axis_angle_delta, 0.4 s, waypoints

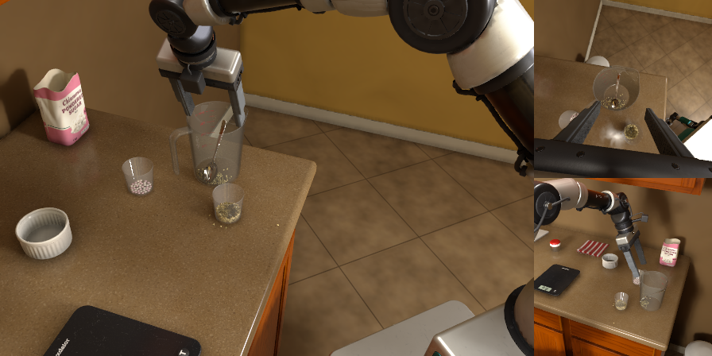R 604 275 200, 30 -27 -91, -67 -74 0, 88. Camera -127 546 728, 66 -35 -66, -43 -90 5

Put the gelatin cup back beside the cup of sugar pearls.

position: -8.0 0.9 -9.7; rotation: 0.60 0.75 0.28 20.7
